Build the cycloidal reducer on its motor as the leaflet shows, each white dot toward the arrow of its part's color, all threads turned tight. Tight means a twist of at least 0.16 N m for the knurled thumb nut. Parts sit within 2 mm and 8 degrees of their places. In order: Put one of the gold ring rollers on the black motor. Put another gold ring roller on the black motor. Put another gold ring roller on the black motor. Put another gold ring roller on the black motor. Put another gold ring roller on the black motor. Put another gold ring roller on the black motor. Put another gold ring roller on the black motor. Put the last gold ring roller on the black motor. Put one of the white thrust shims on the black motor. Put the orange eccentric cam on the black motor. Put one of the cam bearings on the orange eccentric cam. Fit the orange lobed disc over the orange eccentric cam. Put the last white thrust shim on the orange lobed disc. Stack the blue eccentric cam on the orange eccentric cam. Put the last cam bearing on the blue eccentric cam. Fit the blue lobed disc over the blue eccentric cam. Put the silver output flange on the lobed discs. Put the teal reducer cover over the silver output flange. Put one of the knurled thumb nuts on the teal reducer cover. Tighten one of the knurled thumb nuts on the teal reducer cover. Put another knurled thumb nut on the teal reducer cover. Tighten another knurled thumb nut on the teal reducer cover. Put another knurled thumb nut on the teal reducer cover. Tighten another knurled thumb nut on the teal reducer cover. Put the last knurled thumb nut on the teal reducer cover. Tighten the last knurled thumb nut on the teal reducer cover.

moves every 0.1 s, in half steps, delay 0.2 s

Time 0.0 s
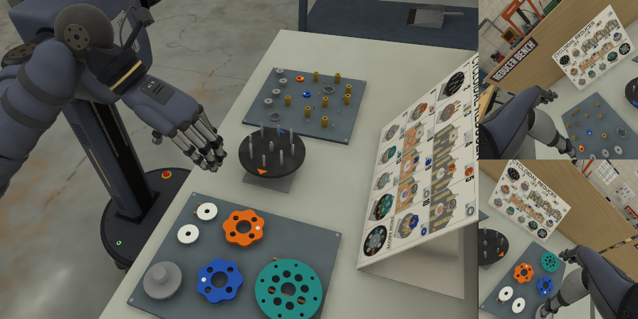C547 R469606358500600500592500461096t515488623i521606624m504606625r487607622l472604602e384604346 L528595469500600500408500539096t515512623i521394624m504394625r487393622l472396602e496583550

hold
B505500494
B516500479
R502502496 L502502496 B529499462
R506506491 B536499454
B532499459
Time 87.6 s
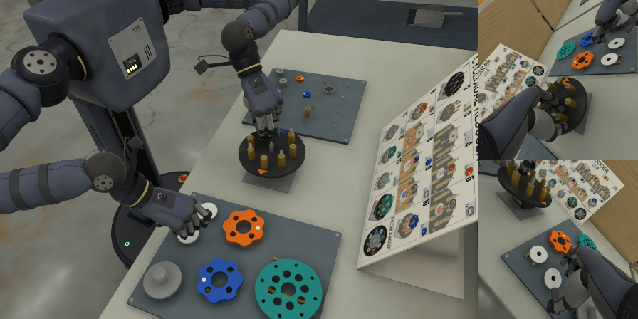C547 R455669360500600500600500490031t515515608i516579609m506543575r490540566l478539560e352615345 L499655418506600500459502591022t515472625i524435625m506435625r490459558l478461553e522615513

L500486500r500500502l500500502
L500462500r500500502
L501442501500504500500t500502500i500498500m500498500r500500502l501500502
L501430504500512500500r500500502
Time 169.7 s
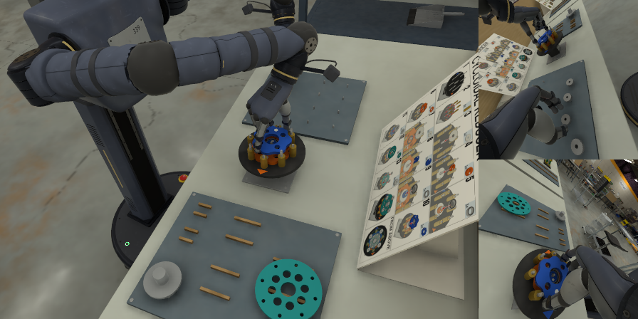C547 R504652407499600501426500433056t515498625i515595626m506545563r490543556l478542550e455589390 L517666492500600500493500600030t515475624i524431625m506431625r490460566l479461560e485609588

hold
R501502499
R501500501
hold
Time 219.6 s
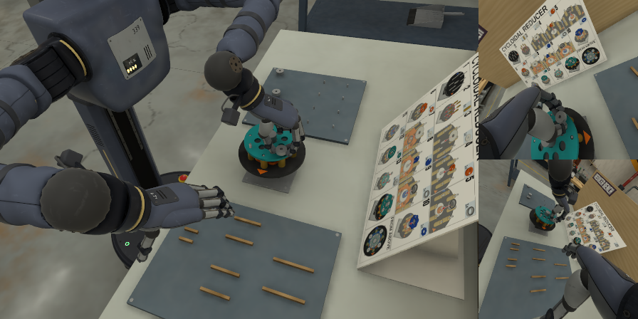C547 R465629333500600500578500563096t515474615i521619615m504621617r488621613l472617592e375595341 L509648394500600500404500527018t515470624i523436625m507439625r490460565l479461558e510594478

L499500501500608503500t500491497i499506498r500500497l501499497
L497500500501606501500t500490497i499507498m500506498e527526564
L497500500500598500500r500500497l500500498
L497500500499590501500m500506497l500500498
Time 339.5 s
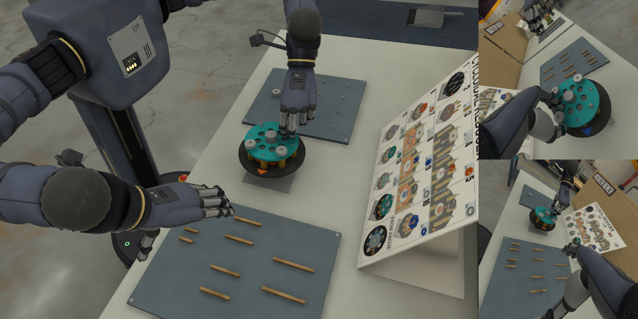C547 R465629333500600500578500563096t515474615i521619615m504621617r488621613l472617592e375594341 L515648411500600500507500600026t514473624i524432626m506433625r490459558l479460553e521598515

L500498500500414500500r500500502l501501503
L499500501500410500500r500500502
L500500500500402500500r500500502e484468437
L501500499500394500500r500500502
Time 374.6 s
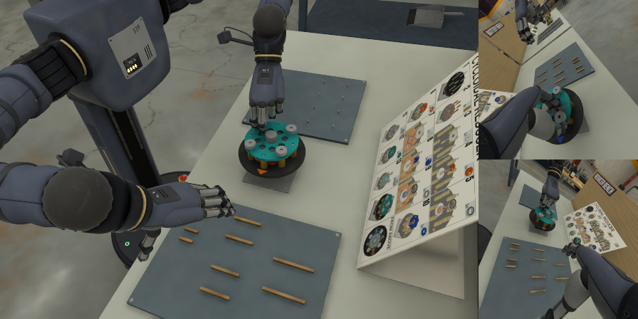C547 R465629333500600500577500563096t515474615i521619615m504621617r488621613l472617592e376595341 L499648418500600501531499595017t515470624i524438625m506437625r490458556l478458551e522601517

L500502500500606500500
L500500500500596500500t501494498i499503499m500503499
L500500500500574500500t500501500i500501500m500501500
L499500501t500501500i500499500m500498500
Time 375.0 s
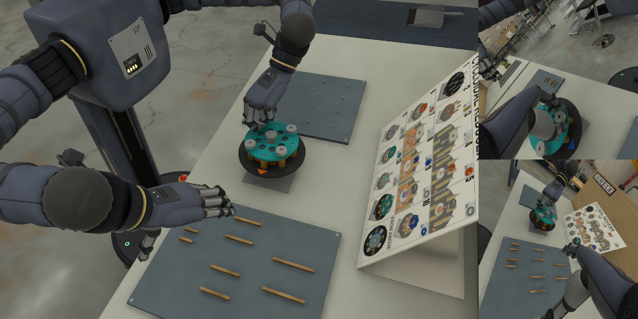C547 R465629333500600500577500563096t515474615i521619615m504621617r488621613l472617592e376594341 L499648418500600500587500550017t515470624i524438625m506437625r490458556l478458551e520612502

L499500501500490500500t500502500i500497500m500497500e502496509
L501500501501446499500t500502500i500496500m500496500e510490547
L501500501500414497500i500497500m500498500
L499500501499402499500i500498500r500501502l500501501
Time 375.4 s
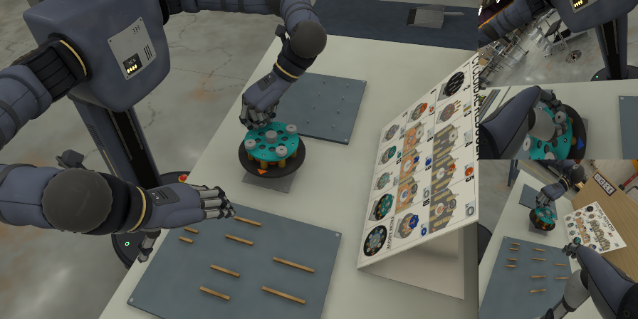C547 R465629333500600500577500563096t515474615i521619615m504621617r488621613l472617592e376594341 L499648418499600501592500538023t515473625i524436625m506435625r490458556l478458551e520611502

Re499502501 L499500501499402501500r500503503l500500503e507472571
L500498500499406501500i500499500r500501506l500501504
L500498500499410499500m500499500r500500504l501503504
L497498500499414499500r500501503l501502505
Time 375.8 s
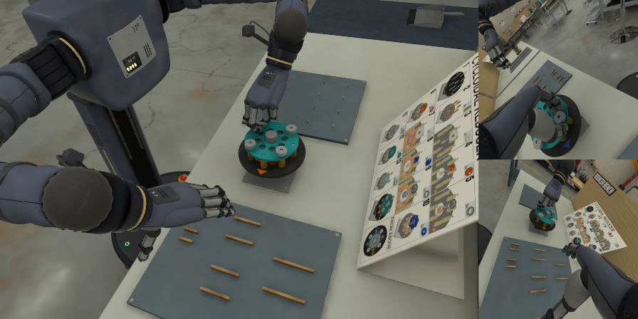C547 R465629333500600500578500563096t515474615i521619615m504621617r488621613l472617592e376594341 L499648418500600501546499589026t515474624i524433625m506433625r490460559l478459553e522606517

L497500500500414500500r500500502e499476499
L500500500500410500500r500500502
L501500499500406500500m500499501r500500502l500500501
L503500497500400500500r500500502
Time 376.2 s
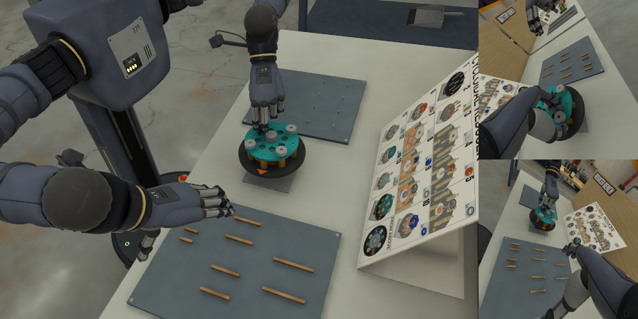C547 R465629333500600500577500563096t515474615i521619615m504621617r488621613l472617592e376594341 L498648418500600501483499599026t515474625i524433625m507434624r490460563l479461558e522600517

L500500497500396500500
L499500499501392499500e482476404
L500500500501392499500e472476396
L499500499501392499500e459446400
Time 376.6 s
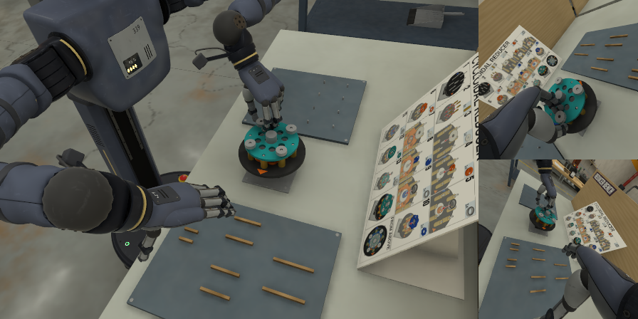C547 R465629333500600500577500563096t515474615i521619615m504621617r488621613l472617592e376594341 L499648418499600500421499562027t515474625i524433625m507432625r490460565l478461559e519596501

L499500501503400500500t500494500i500505500m500506500r500500501l501500501e448422412
L499498501503422500500e453434435
L499498501501452499500i500505500m500506500
L501500501501492499500t501498499i500501499m500502499
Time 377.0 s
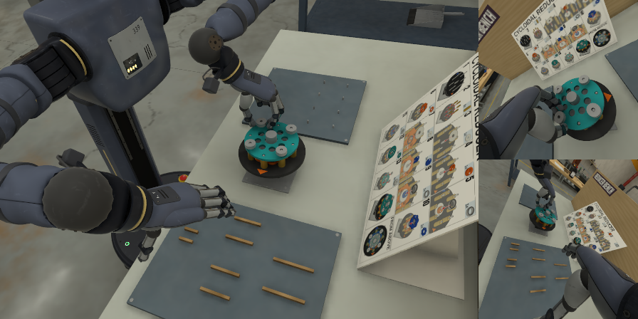C547 R465629333500600500577500563096t515474615i521619615m504621617r488621613l472617592e376594341 L499648418500600500400500492022t515472625i524435626m507435626r490460566l479461560e510584484

L501502501501532501500t502493498i499503499m499504498r500500499l500500499e507492520
L501502501501572501500t502488496i499505498m499506497r500500497l500500497
L500500500500598500500t502485496i499506499
L500500500499608501500t501486496i499506498r500500497l501500497
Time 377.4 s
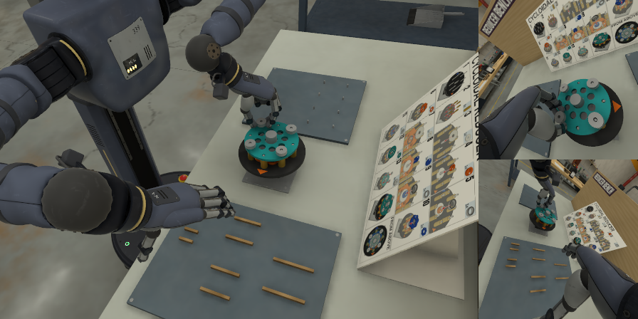C547 R465629333500600500577500563096t515474615i521619615m504621617r488621613l472617592e376594341 L499648418500600501400500505018t515470624i524437625m506438625r490460565l479461559e512582488

L500500500499610501500i499507498r500500497l501499497
L500500500500610500500r500500497
L500500500500606500500t500487496r500500497l500500498
L500500500499594501500r500500497l500500498e512526567
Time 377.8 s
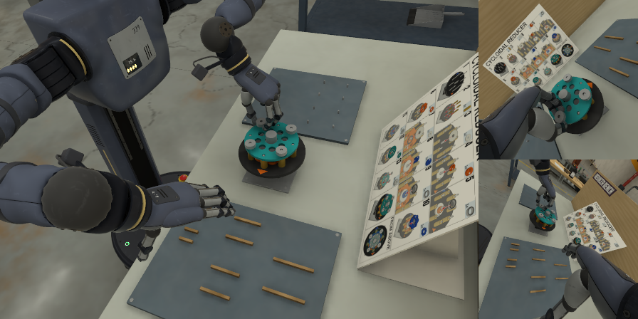C547 R465629333500600500577500563096t515474615i521619615m504621617r488621613l472617592e376594341 L499648418500600501435499576017t515469624i524437625m506438625r490460561l479460555e518586508

L500500500499586501500
L500500500499582501500r500499498l500499498
L500500500499580501500
L500498500499578501500e509558498
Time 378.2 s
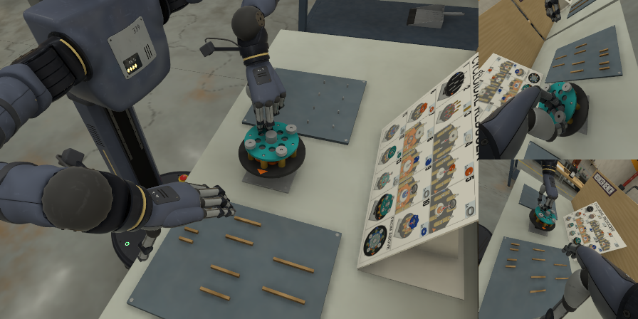C547 R465629333500600500578500563096t515474615i521619615m504621617r488621613l472617592e376594341 L499648418500600501488499599017t515469624i524437625m506438625r490460558l479460553e520592519

L499498499500584500500r499499499l500499499e509588474
L500500500500592500500e504586456
L500500500500598500500
L497500500500604500500t499488497r500498499
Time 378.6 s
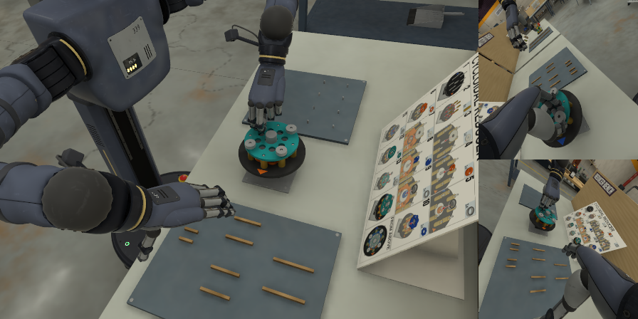C547 R465629333500600500578500563096t515474615i521619615m504621617r488621613l472617592e376594341 L499648418500600501546500589017t515469624i524437625m506438625r490459557l478459551e522607515

L497500500500596500500t500494499i499504499m500503499r500499500
L499498501500576500500t501500500i500499500m500501500r500501500
Lt500501500i500498500m500498500
L499500501501490499500t500502500i500497500m500497500
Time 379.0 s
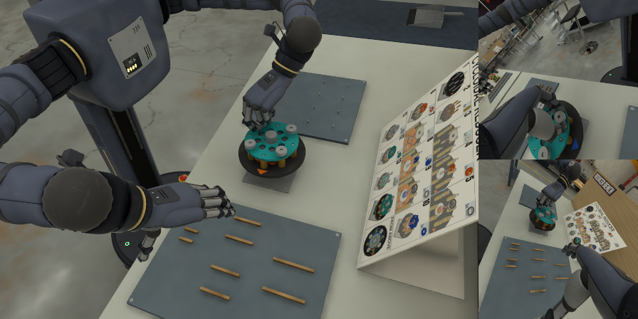C547 R465629333500600500578500563096t515474615i521619615m504621617r488621613l472617592e376594341 L499648418499600500593501538018t515470624i524437625m506438625r490458556l478458551e520612499

L499500501501446499500i500497500m500496500e510492547
Re500504500 L501500501501414499500t500501499
L501500501499402499500m500499500e512474583
L500500503499402499500m500499500r500500501l500500501
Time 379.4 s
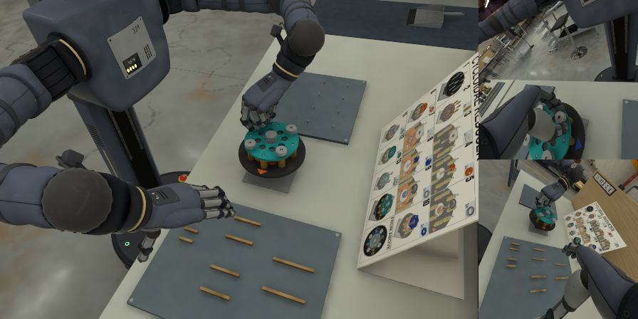C547 R465628333500600500577500563096t515474615i521619615m504621617r488621613l472617592e376594341 L499648418500600501585500552024t515473625i524434625m506435625r490459557l478458551e521611507

L500500500499406499500r500500503
L499500499499410501500r500501504l501503503
L499500501499412501500t500500501r500500506l501502505
L499500501500412500500e499478499
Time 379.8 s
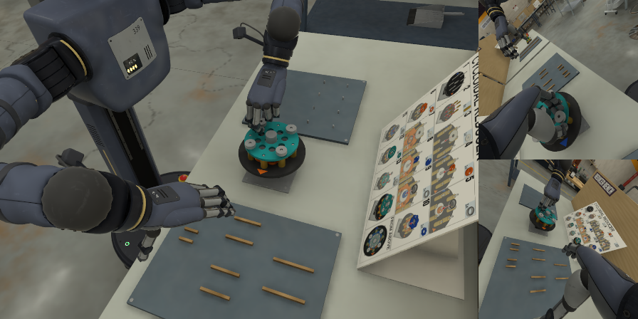C547 R465629333500600500577500563096t515474615i521619615m504621617r488621613l472617592e376594341 L499648418500600501523499597025t515473624i524433625m506433625r490460559l478459553e522603518

L500500500500412500500m500499500r500499503l500500503
L503500497500408500500r500500502l500500502
L503500497501400499500
L500500497501394499500l500500501
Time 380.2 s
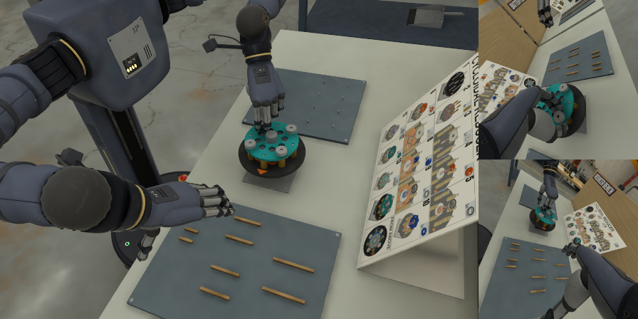C547 R465628333500600500578500563096t515474615i521619615m504621617r488621613l472617592e376594341 L499648418499600500467499594025t515473625i524433625m506434625r490459564l479461557e521599515

L499500499501392499500r500500501l500500501e482478404
L499500499501392499500e472474396
L497500500501392499500e460448401
L499500501501402499500t500494500i500505500m500505500l501500501e450424413
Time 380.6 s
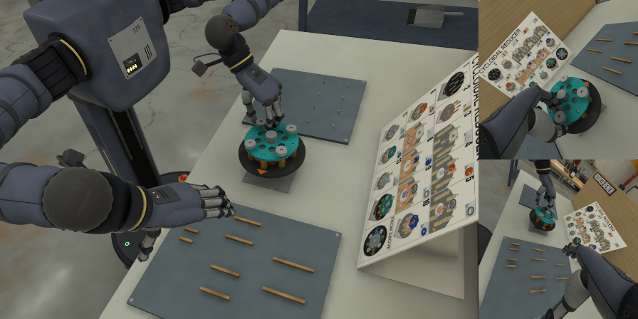C547 R465629333500600500577500563096t515474615i521619615m504621617r488621613l472617592e376594341 L499648418499600500410499544026t515473625i524433625m506433625r490460565l478461559e518595496

L500498500501422499500e453432435
L500498503503446500500t500499500i499505500m500505500
L501500501501474501500t502496499i499501500m500501500
Lt503491498i499503499m500502499l500500499
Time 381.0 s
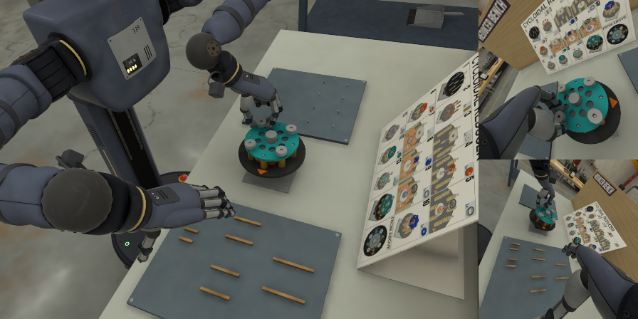C547 R465629333500600500577500563096t515474615i521619615m504621617r488621613l472617592e376594341 L499648418501600500402501482021t512472625i524436626m506436626r490460566l479461560e509583482

L500500500t504485496i499506498m500504498r500500497l500500497
Lt505483496i499507498m500505498
L500500500500504500500t504488497i499506498m500504498r500500497l501500497
L500500500500516500500t503491498i499505499m500502499r500500497l501499498e502490511
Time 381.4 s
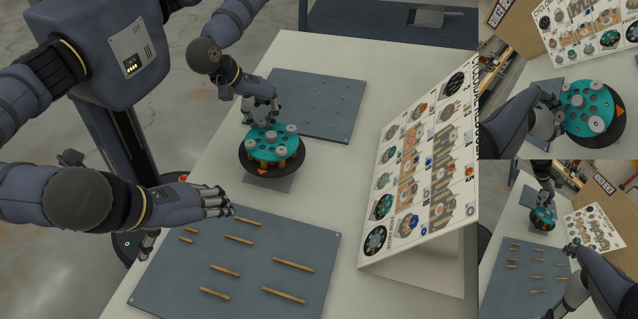C547 R465629333500600500577500563096t515474615i521619615m504621617r488621613l472617592e376594341 L499648418500600500403500475017t512469624i524437625m506438625r490460564l479461558e509584482

L500500500500540500500l501499498
L501500499500574500500r500500497l500500498
L501500499499598501500t501491498l500500498e532498581
L500500500499608501500r500499497l500500498
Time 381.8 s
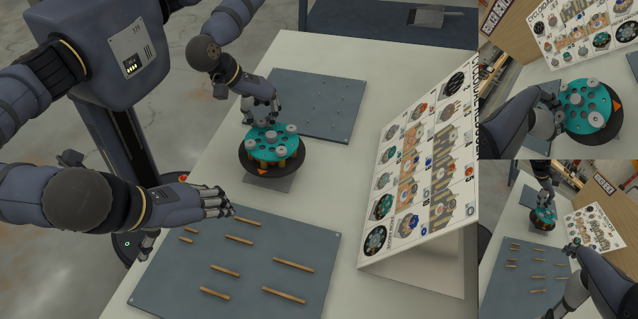C547 R465629333500600500577500563096t515474615i521619615m504621617r488621613l472617592e376594341 L499648418500600501400500496017t513469624i524436626m506438625r490460561l479460555e512582488

L500500500500610500500e531514601
L500500500500610500500i499506498r500499498l500499498
L500500500500606500500e518524586
L500500500499594501500t501489497m500503499r499499499e508510566
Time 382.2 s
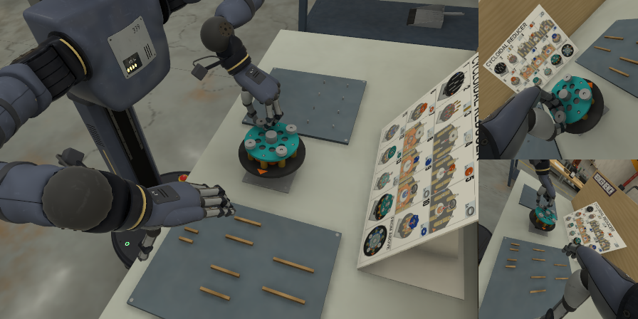C547 R465629333500600500577500563096t515474615i521619615m504621617r488621613l472617592e376594341 L499648418500600501435499576017t513469624i524437626m506438625r490459557l479460552e518585508

L499500499499584501500t501488497i499507498m500504499l500499499
L499500499499580501500t501487496r500499499
L499500499499578501500m500504498r500498499
L499500499500576500500e511560498
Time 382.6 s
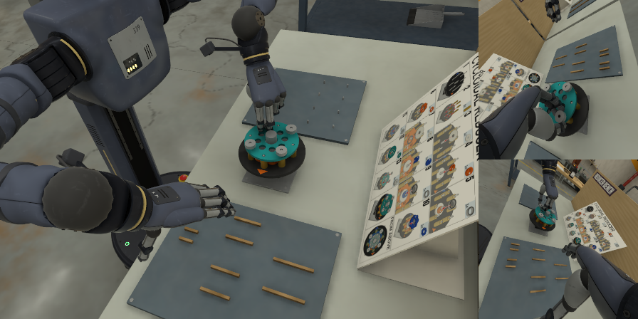C547 R465629333500600500577500563096t515474615i521619615m504621617r488621613l472617592e376594341 L499648418500600501494499600017t512469624i524437625m506438625r490458556l478458551e520589518

L499498499500582500500e513594478
L500500500500590500500e508596458
L499500501500598500500
L497500500500606500500
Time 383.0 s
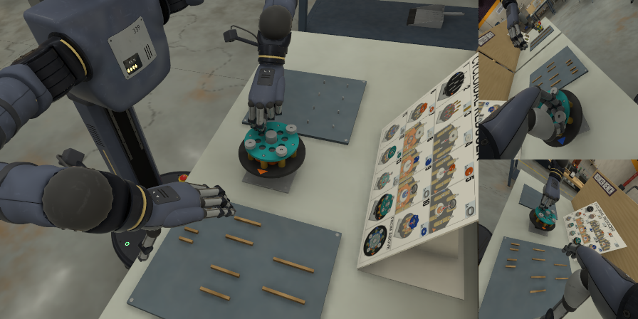C547 R465629333500600500577500563096t515474615i521619615m504621617r488621613l472617592e376594341 L499648418500600500545500590017t512469624i524437625m506438624r490457556l478458551e522605515

L497500500501600501500t501493498i499504499m500502499
L497500500500578500500t500499500i500501500m500501500e487504431
L499498501500540500500t500501500i500498500m500499500
L499500501501494499500t500502500i500497500m500497500
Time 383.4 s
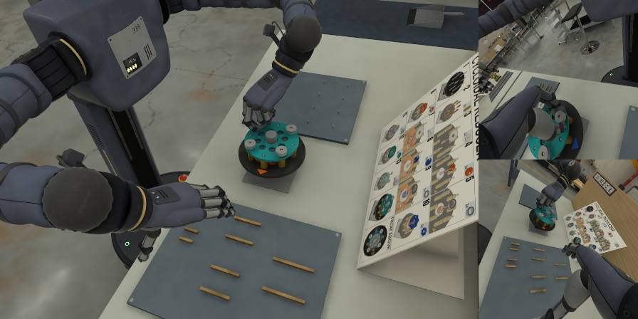C547 R465629333500600500578500563096t515474615i521619615m504621617r488621613l472617592e376594341 L499648418499600500594501533018t513470624i524436626m506438624r490457556l478458551e520610500

R500498503 L499500501501450499500t500503500i500496500m500496500
L500500503501418499500e513488572
L501500504501402499500m500499500
L500500503499400499500t500501500e506462573
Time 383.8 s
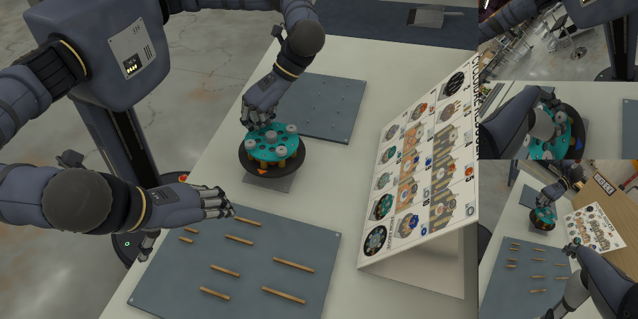C547 R465629333500600500577500563096t515474615i521619615m504621617r488621613l472617592e376594341 L499648417500600501586500551024t512473625i524433626m506435625r490457556l478458551e521609506

L500500500499406499500r500501502l500501501e501448558
L500500500499412499500
L499500499499416499500t501500500l500500501
L499500499499418501500l501500501e492444500
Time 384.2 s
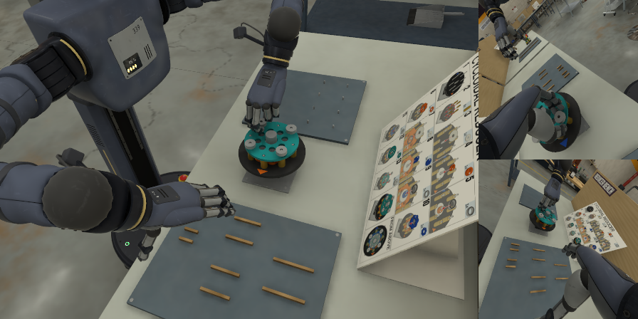C547 R465629333500600500578500563096t515474615i521619615m504621617r488621613l472617592e376594341 L499648418500600501532499595026t512474625i524432626m506434625r490457557l478459551e522600518

L500500500499420501500
L503500500500418500500
L503502500501410499500e490470447
L500500497500400500500r500500501l500500501
